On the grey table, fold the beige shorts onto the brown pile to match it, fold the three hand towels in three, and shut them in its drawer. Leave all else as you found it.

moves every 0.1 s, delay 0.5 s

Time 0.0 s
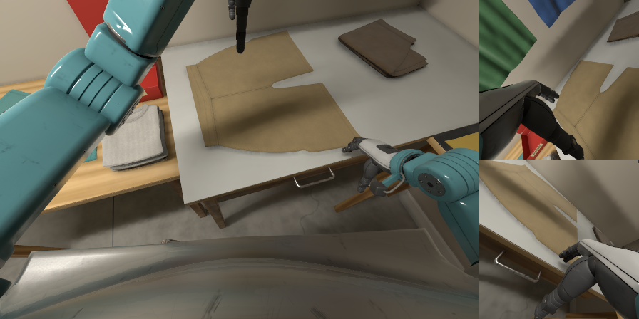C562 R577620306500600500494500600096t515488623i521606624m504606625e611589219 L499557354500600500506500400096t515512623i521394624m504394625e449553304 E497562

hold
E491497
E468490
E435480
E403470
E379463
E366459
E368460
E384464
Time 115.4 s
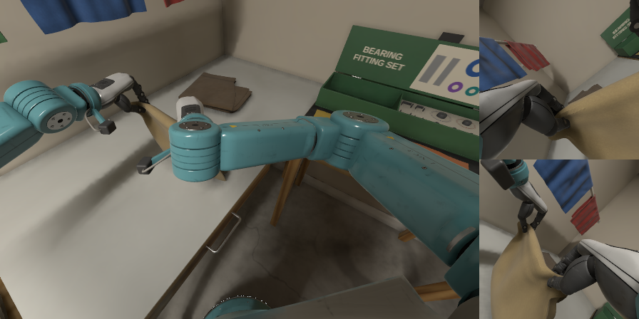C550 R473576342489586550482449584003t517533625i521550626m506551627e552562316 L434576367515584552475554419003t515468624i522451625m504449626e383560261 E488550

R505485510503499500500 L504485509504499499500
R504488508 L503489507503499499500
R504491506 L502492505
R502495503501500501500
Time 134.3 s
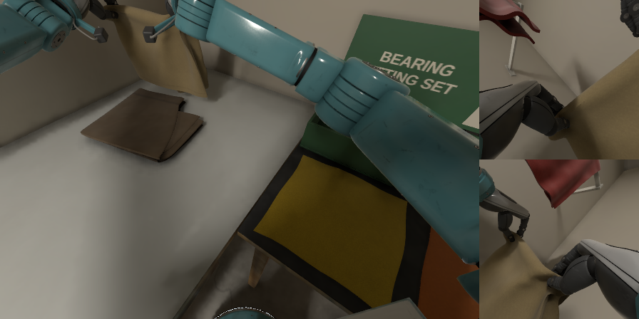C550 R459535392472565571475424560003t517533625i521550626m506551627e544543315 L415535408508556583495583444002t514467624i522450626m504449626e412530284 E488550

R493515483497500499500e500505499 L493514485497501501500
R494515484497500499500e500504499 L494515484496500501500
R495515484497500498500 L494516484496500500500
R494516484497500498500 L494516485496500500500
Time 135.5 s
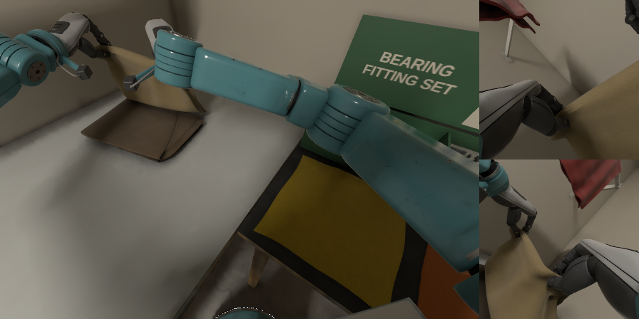C550 R452555373475575561472434570003t517533625i521550626m506550627e542552313 L408555389507569572493572431002t514467624i522450625m504449626e389548269 E488550

R494515484497500499500 L494517484495500501500
R494515483497500498500 L493517484495500500500
R494515483496500498500 L493517485494500500500
R494515484496500498500 L494517485494500500500
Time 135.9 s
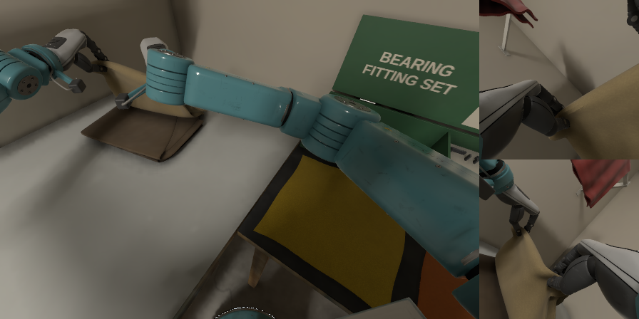C550 R449561367477579557470438573003t517533625i521550626m506550627e540555312 L406561383507574567493568427002t514467624i522451625m504449626e384549263 E488550

R494515484496500498500 L494516485494500500500
R494516484496500498500e495499499 L493517485493500500500
R493516483495499498500e495493500 L493517484493500500500
R494515483495500498500e495491500 L494516484494500500500
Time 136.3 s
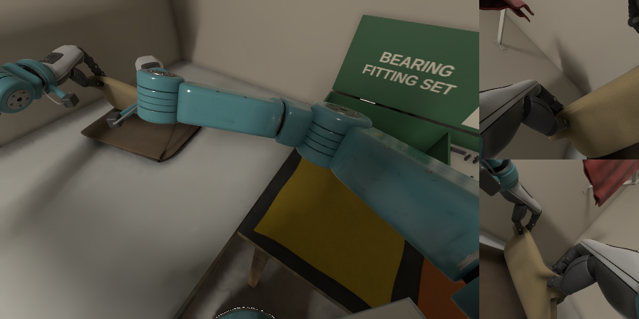C550 R446569359478582553469443576003t517532625i521550626m506550627e537558311 L403568375506579561492561421002t514467624i522451625m504449626e380550258 E488550

R494514483496500498500e494491500 L494516485494500500500
R494514485496500498500e494492500 L493516486494500501500
R495512487496500499500e495491500 L494514488494500500500
R496510488497500499500e495494500 L495512489495500500500
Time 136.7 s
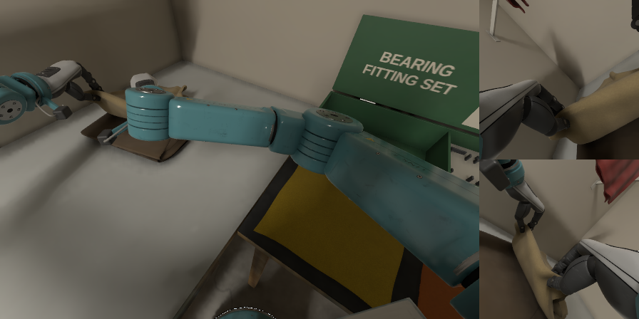C550 R444576351481586547468449580002t517532625i521550626m506550627e535558310 L400575368505584554492554416002t514467624i522451625m504449626e377550253 E488550

R496508490497499499500 L496510491496500500500
R497506493 L496508493497500500500
R498504494498500499500 L497506495498500500500
L499504497
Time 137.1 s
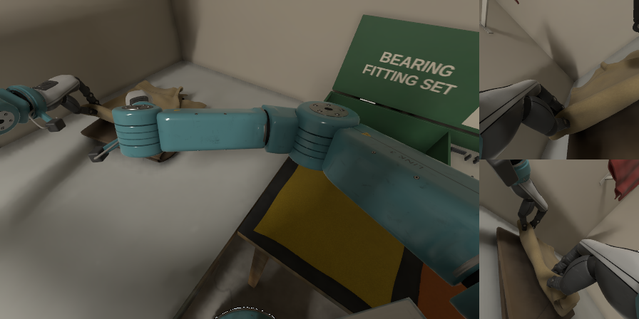C550 R442581346482588544467453582002t517532625i521550626m506550626e532554310 L398581363505588548491548413002t514467624i522451625m504449626e375549249 E488550

R500501499
hold
hold
R500501498499500499500 L499503499498500500500
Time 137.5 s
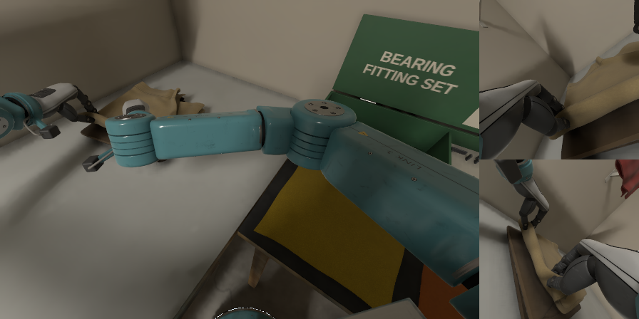C550 R440584342483590541466456583002t517532625i521550626m506550626e530554309 L397583359504589544490545411002t514468624i522451625m504449626e374549247 E488550

R499503496497500499500 L498504497496500500500
R498504494495499498500e497497499 L498506496494500500500
R498505493493499497500e496494499 L497507495493500500500
R498506492493500497500e495492499 L497508494492500501500
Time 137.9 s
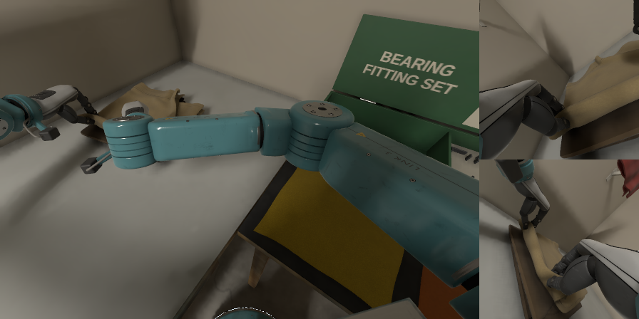C550 R440584342484590541466456583002t517532625i521550626m506550626e530555309 L397584359504590544490544411002t514468624i522451625m504449626e374549246 E488550

R498507492493500497500e495493499 L497508494492500501500
R498507492493500497500e495496499 L498507495492500500500
R498507492493500497500 L498507495493500500500
R499505494494499498500 L498507496494500500500
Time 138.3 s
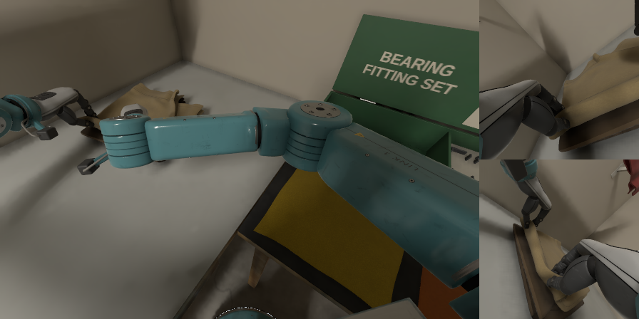C550 R439586340486593535465462586002t517532625i521550626m506549626e529554308 L396586357504593538490538408002t514468624i522451625m504449626e374548247 E488550

R499504496496499499500 L497506497495500500500
R500504497
L498505499
hold
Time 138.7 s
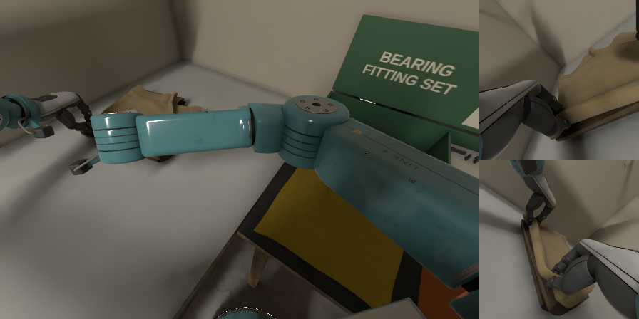C550 R439589336490596525464473589003t517532625i521550626m506549626e526552308 L396588354503596527489528405003t514468625i522451625m504450626e374547248 E488550

hold
R500503498498500499500t502538483m499487493 Lt505463484i496524487m501513493
R500502497t500527490i498486493m499496496 Lt503474490i498513493m500505496
Rt498505497i500507499m498513500 L497504498498500501500t501496498i499492500m500488500
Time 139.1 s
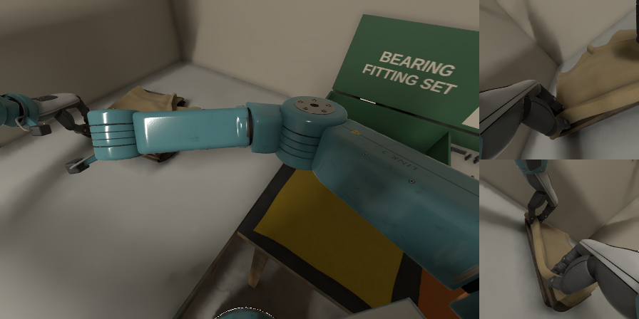C550 R438589336490597524464474590003t517532625i521550626m506549626e526552308 L396588354503597525488525404003t514468625i522451625m504450626e374547248 E488550

R500502497t497488499i500521500m498523500 Lt501511500i500479501m501479500
R500502497498499499500t497484500i499520500m499520500 L498503498498499500500t501515500i502476500
R500500498t498483500i499520498m500519499 L499502499t501516500i502478499m501481499
Rt500493500m500513499 L500500499499500500500t500507500i501484498
R500499499t501499500i500506499m500508499 Lt500501500i500496500m500495500
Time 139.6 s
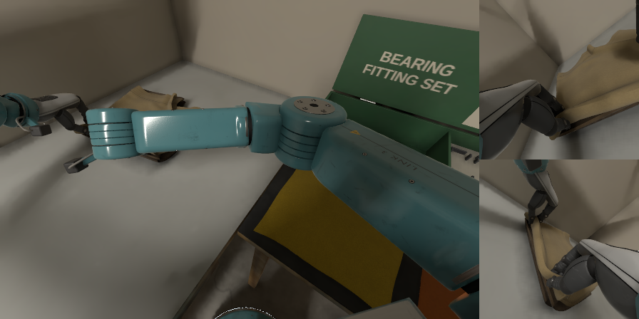C550 R438589335491597523464475590005t517533625i521554626m505553625e525552307 L396589353503597524488524404005t514467624i519448625m503447625e374546248 E488550

R499499499499500500500i500499500m500499500 L500500499499500500500i500502501m500501501
Rt500505500i500500501m500501501e499493500 L500500499i500505501
R500500499t501514498i500494500m500497500 L500500499
R500499498t502524495i500488499m500495499e500491501 L500500499499500500500
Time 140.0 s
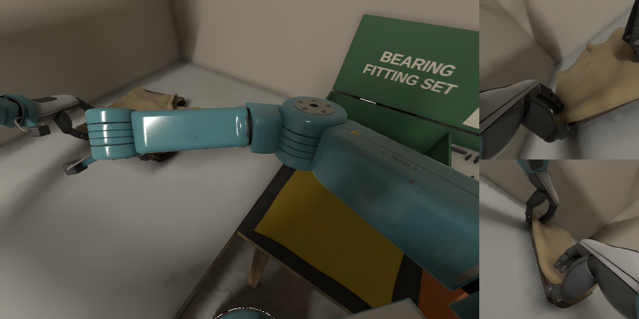C550 R439590334491597521463477590044t515518624i521576624m504577625e526552307 L395589353502597523488523403044t515482624i522423625m505424624e374546248 E488550

R500500498499500499500t502525492i500485497m500492498 L500500499
Rt501514496i500490498 L500499499
Rt500501500i500498500m500496500
Rt499494503i500502501m500499501
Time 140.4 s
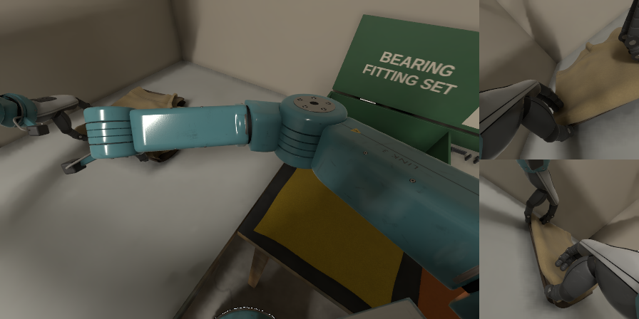C550 R438590334491598520463478590040t515523624i521577625m504578625e525551308 L395589352502598522488522403041t515481624i522425626m505425625e374546248 E488550

Rt499493503i500502501
Rt499494503i500502501
Rt499495502i500502501m500500501
R500499500i500502501
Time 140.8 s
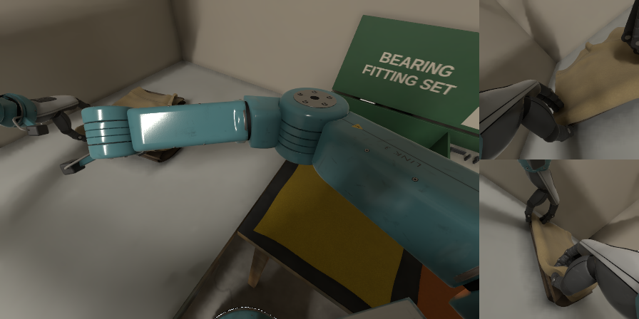C550 R438590334492598519463479590011t517542619i521565623m504571623e525549308 L395589352502598521488521403041t515481624i522425626m505425625e374546248 E488550

R500494499t500498501 L500495499
R500489498501500501500t500498501 L499489498501500500500
R500484497502500501500 L499484497502500500500
R501482497503500501500t500489500i500503500m500502500 L500483495503500499500
R504482496504497502500t500488500i500505500m500504500 L499483491504499499500
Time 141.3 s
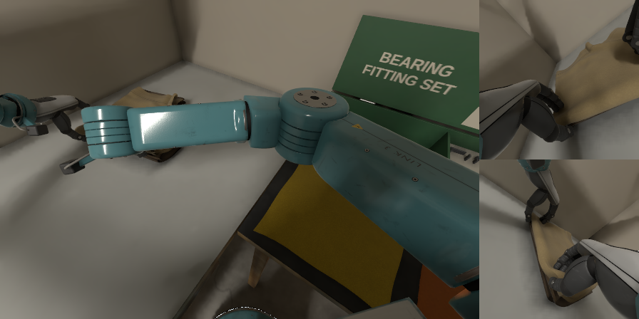C550 R438589334492598519463479590021t515534623i521569625m504571625e525549308 L395589352502598521488521403041t515481624i522425626m505425625e374546248 E488550

R508484496504493503500t500489500 L499484487505497500500
R513486497504491503500 L500485483505497500500
R516487497505491502500e527493511 L501487479505497499500
R520488497505491502500 L501489475505496499500
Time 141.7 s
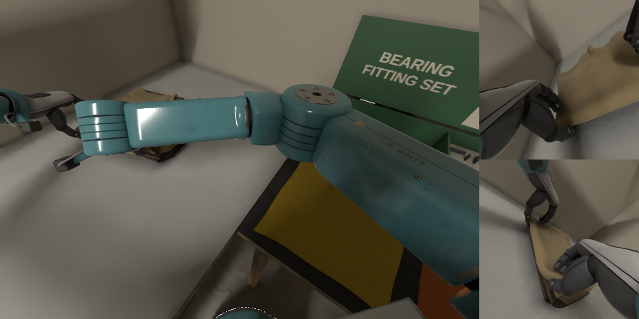C550 R439583333491597522463476590025t515530624i521570625m504571625e525546308 L395583351503597524489524404041t515481624i522425626m505425625e373544246 E488550

R524490497504491503500 L502490471505496500500
R527492498504492503500 L503492470505497500500
R527495498504493502500 L503495470505498499500
R525497498503494501500 L502497472504498499500
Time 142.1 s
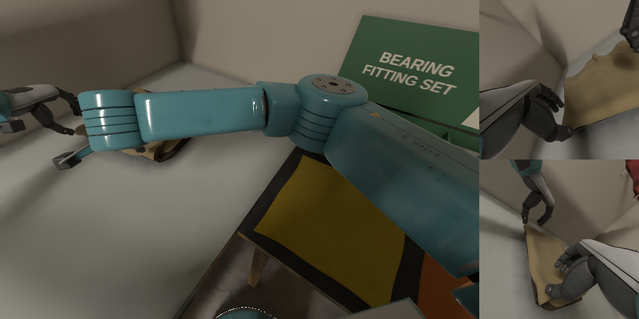C550 R442577331485595526455470584039t515520624i521574625m504574625e535544312 L394577345502595530492530405041t515481624i522425626m505425625e369543237 E488550

R522498498502494501500e530499502 L502498475503498500500
R518500499501496501500e524498501 L502499481
R513500499501497501500 L502500486501499500500
R507500500 L501501493
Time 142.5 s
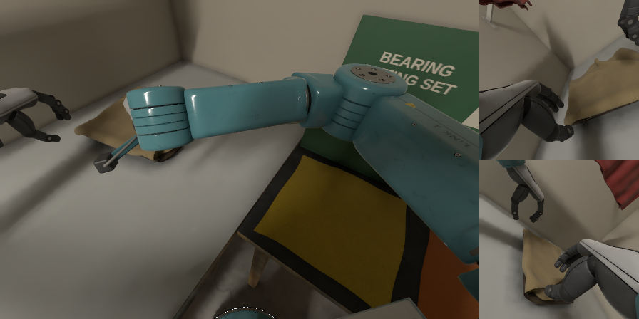C550 R454573330477592531446461574040t515519624i521574625m504574625e550544316 L396573331501592539498539408041t515481624i522425626m505425625e367542223 E488550

R502500500
hold
hold
hold
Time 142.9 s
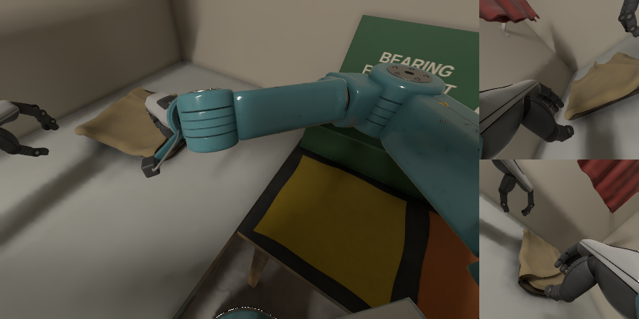C550 R461572330473591532442458570040t515519624i521574625m504574625e560544317 L396572323500591542499542409041t515481624i522425626m505425625e366541214 E488550

hold
R501500501 B500500501
R503500502500501500500 B500500503
R505500502 B500500505
R507500502500502500500 B500500507
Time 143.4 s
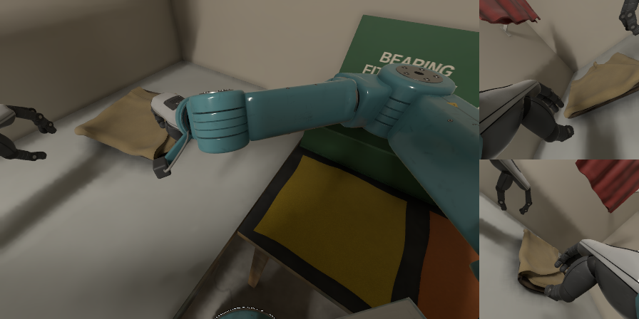C550 R462572330473591532442458569040t515519624i521574625m504574625e561544317 L396572322500591542500542409041t515481624i522425626m505425625e366541213 E488550

R508500502500502500500 B500500510
R510500502500502500500 B500500512
R512500503500503500500 B500500513
R514500504500503500500 B500500514
R515500504500503500500 B500500516
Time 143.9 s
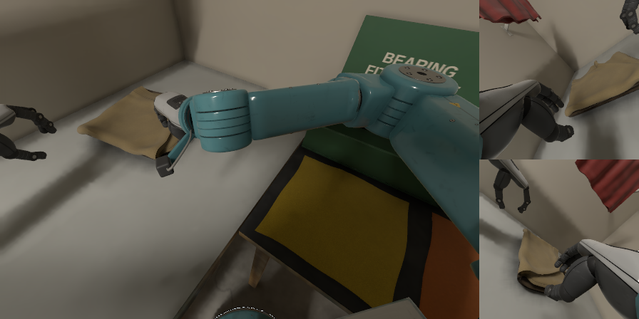C550 R465572331473591533443458571040t515519624i521574625m504574625e563544316 L396572322500591542500542409041t515481624i522425626m505425625e366541214 E488550

R516500504500504500500 B501500518
R517500504500504500500e511497498 B501500519
R518501504500504500500e514496498 B500499520
R520500504500504500500 B500499521
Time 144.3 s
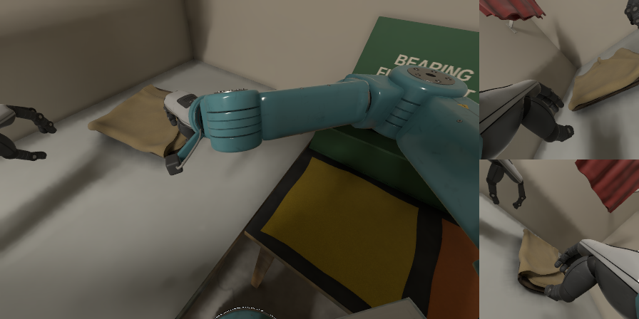C550 R470572332474591534446458573040t515519624i521574625m504574625e567545316 L396572322500591542500542409041t515481624i522425626m505425625e366541214 E488550

R521499503500505499500 B500500522
R520500503500505499500 B501500523
R520501503500505500500 B501500523
R522500503500505500500 B500500523
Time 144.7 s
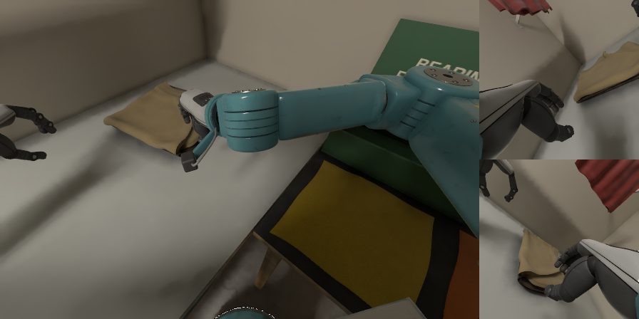C550 R478572334476591535450458576040t515519624i521574625m504574625e574544315 L397572322500591542500542409041t515481624i522425626m505425625e366541215 E488550

R522500502500505500500 B500500523
R521500501500504500500 B500499523
R520501502500505500500e515497495 B501499522
R520500502500505500500 B501500521
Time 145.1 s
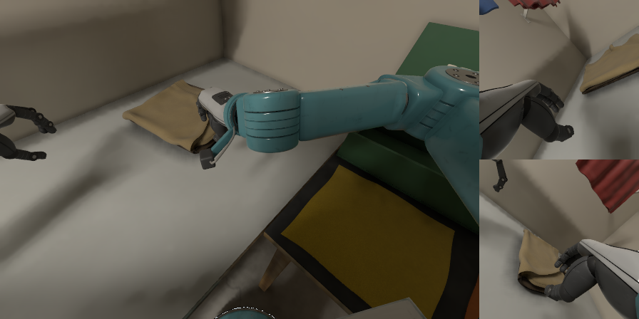C550 R487572335479591537456458579040t515519624i521574625m504574625e580545313 L397572322500591542500542409041t515481624i522425626m505425625e366541214 E488550

R519500501500504499500 B500500521
R518500500500504499500 B500500520
R518500499500504500500 B500500519
R516500500500504500500 B500500517
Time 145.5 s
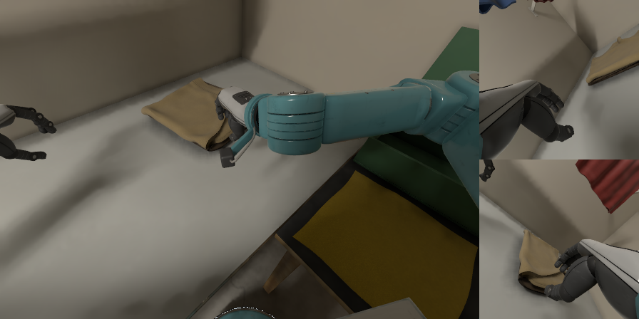C550 R495572336481590538461457582040t515519624i521574625m504574625e586544312 L396572322500591542500542409041t515481624i522425626m505425625e366541213 E488550

R514500500500503500500 B500500516
R513500500500503500500 B501500514
R512500499499503500500 B501499512
R510500500 B500499511
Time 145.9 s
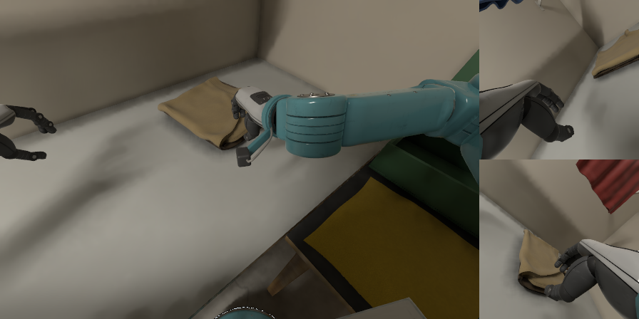C550 R503572336484590539466457584040t515519624i521574625m504574625e592544309 L396572322500591542500542409041t515481624i522425626m505425625e366541213 E488550

R508500500500502500500 B500500509
R506500499 B500500506
R504501500 B500500504
hold
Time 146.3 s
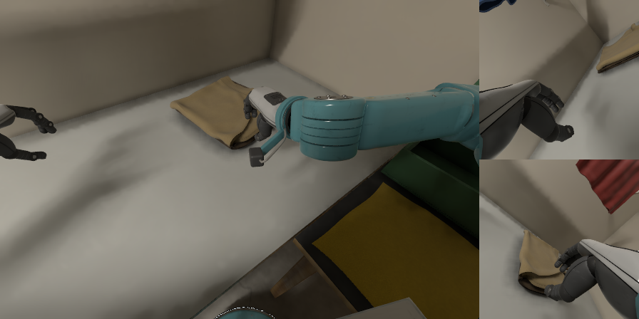C550 R510572336486591540470458586040t515519624i521574625m504574625e597544306 L397572322500591542500542409041t515481624i522425626m505425625e366541214 E488550

hold
hold
R501500507
R501500514501500500500
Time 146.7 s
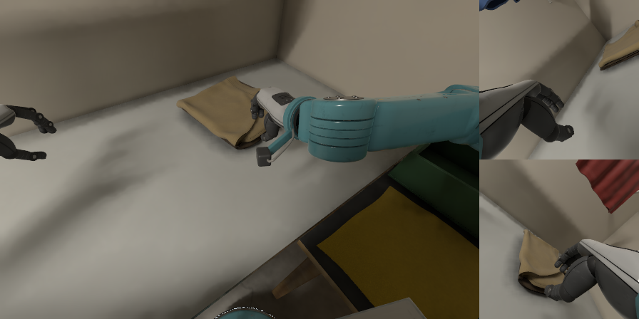C550 R512572336486591540472458586040t515519624i521574625m504574625e599545305 L396572322500591542500542409041t515481624i522425626m505425625e366541213 E488550

R502500520
R502500525502499501500
R502500530
R502500533503499501500
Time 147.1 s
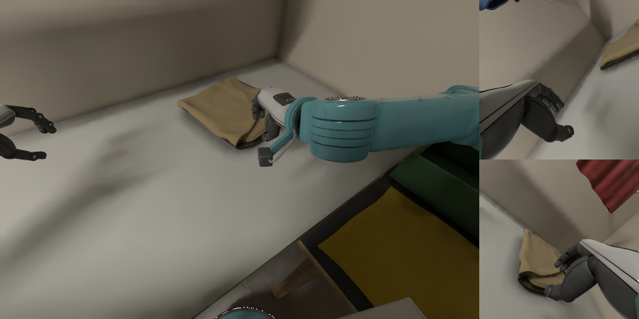C550 R512572337486591540471458586040t515519624i521574625m504574625e599545305 L396572322500591542500542409041t515481624i522425626m505425625e366541213 E488550

R502500534503499501500e501499499
R502500534503500501500e499498501
R502500534503500501500
R501501533503499501500
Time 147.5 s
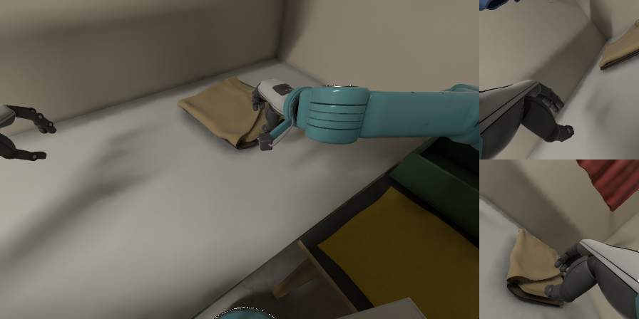C550 R513572348486590542471456585040t515519624i521574625m504574625e601545304 L396572322500591542500542409041t515481624i522425626m505425625e366541213 E488550

R501500532503499501500
R501500532503499501500
R500500531
R500500530503500501500e492499505
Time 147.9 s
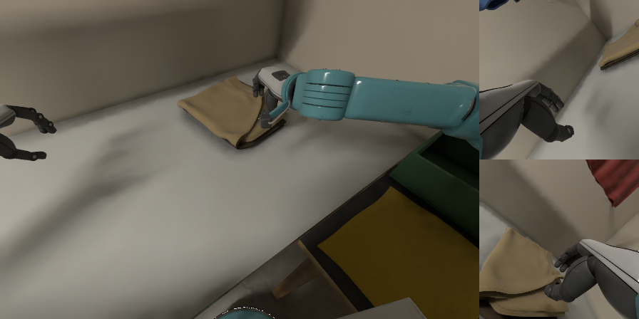C550 R513572363484588545471452583040t515519624i521574625m504574625e600545305 L397572322500591542500542409041t515481624i522425626m505425625e366541213 E488550

R500500530503500502500
R500500529503499501500
R500501528503499501500
R499501528503499501500
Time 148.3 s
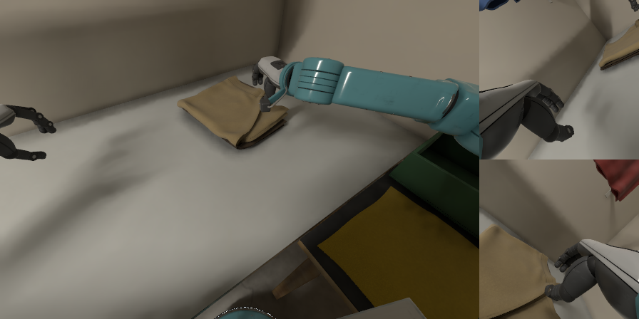C550 R514572377483586548470449581040t515519624i521574625m504574625e598546306 L397572322500591542500542409041t515481624i522425626m505425625e366541213 E488550

R499501527503500501500
R498501527502500501500
R498506528
R497512529e479502507
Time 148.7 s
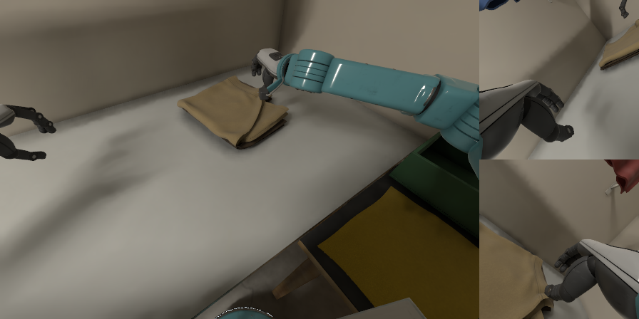C550 R513572389481584551470446578040t515519624i521574625m504574625e593547308 L397572322500591542500542409041t515481624i522425626m505425625e366541213 E488550

R498519525501500500500e480505506
R498520519
R499520511
R499517504
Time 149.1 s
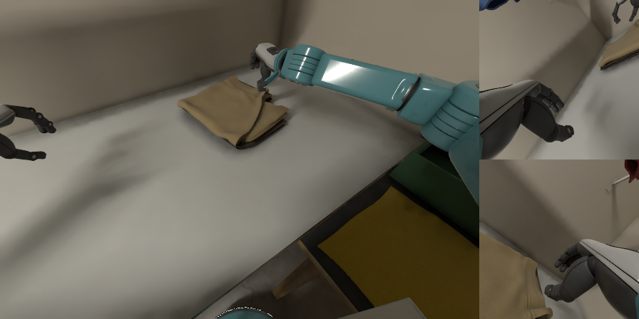C550 R512574403480583553471444577040t515519624i521574625m504574625e586548311 L396572322500591542500542409041t515481624i522425626m505425625e366541213 E488550

R500513501
R500510500
R500506500
hold
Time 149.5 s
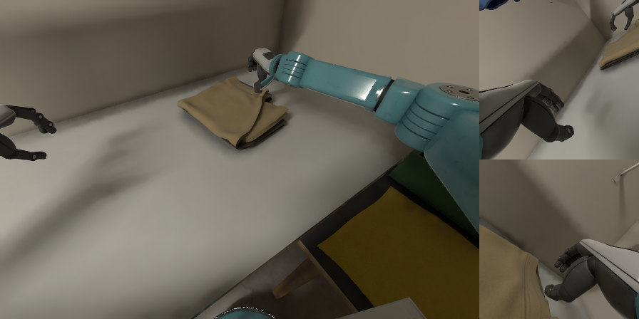C550 R512582410480582553470443577040t515519624i521574625m504574625e579551313 L396572322500591542500542409041t515481624i522425626m505425625e366541213 E488550

hold
hold
R502501498
R505501495
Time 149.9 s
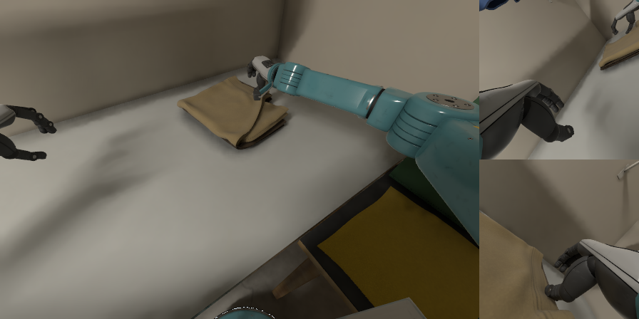C550 R511586410480582554471443577040t515520624i521574625m504574625e578554313 L397572322500591542500542409041t515481624i522425626m505425625e366541213 E488550

R508502493
R510502491
R512502490t500497501
R513502488t500496501
R514502487
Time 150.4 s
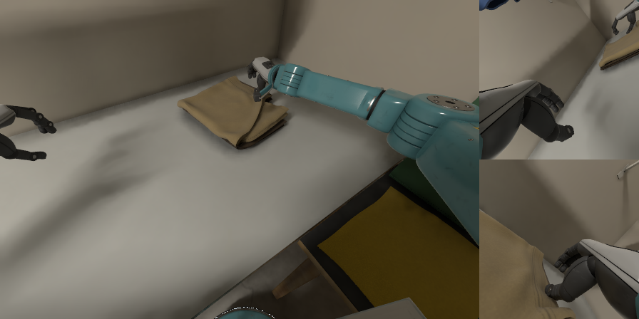C550 R513586409480582553471443577038t515521624i521574625m504574625e580554312 L397572322500591542500542409041t515481624i522425626m505425625e366541213 E488550

R515502487t499494501
R515502487
R515502487t498493500
R515500487t498492500e518496491
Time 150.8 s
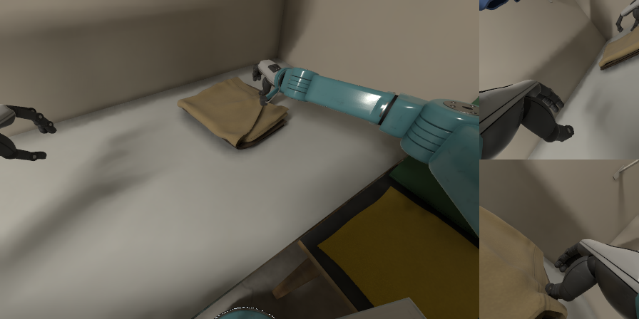C550 R518587404480582554471443576037t516523624i521574625m504574625e587555310 L397572322500591542500542409041t515481624i522425626m505425625e366541213 E488550

R515499487t497491500e518494491
R515497487
R513494488
R511492488502499501500
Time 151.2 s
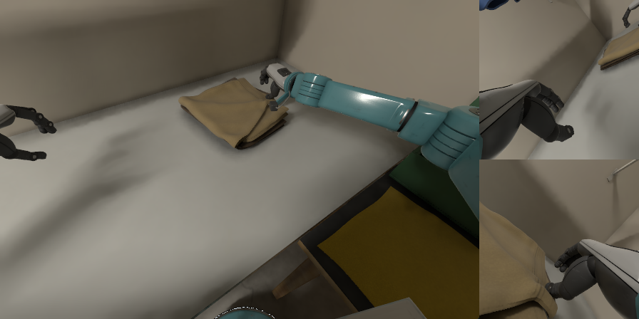C550 R523587399480582554471442576037t517523624i521574625m504574625e595556306 L396572322500591542500542409041t515481624i522425626m505425625e366541213 E488550

R508491488505498502500
R507490488506498503500t500501500
R507488489506498503500t501504500
R507487490505498502500t501505500
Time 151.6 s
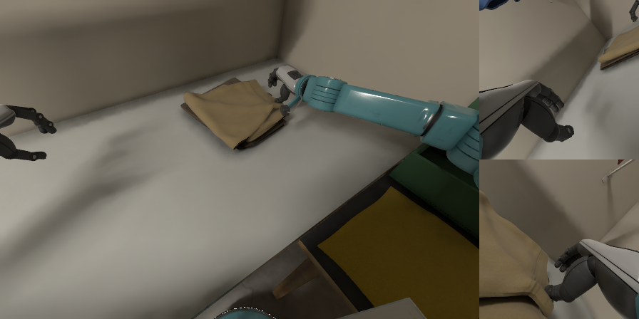C550 R529585394480582554471443577042t515517624i521574625m504574625e602554302 L397572322500591542500542409041t515481624i522425626m505425625e366541213 E488550

R506486490505498502500
R506484490506498503500
R506482491506498503500
R505483493505499502500
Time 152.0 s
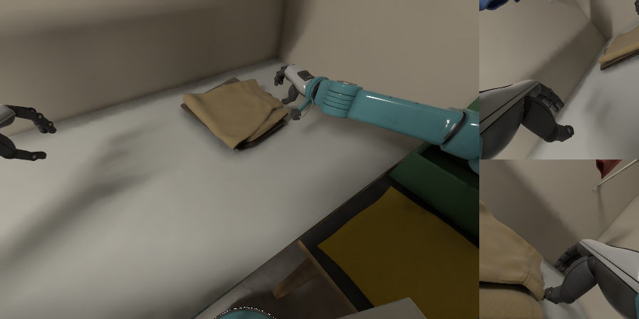C550 R533581389475577559471436571044t514516624i521574625m504574625e608555297 L397572322500591542500542409041t515481624i522425626m505425625e366541213 E488550

R503484495505499502500
R503486496504499502500
R502488497503499501500
R501490498503499501500
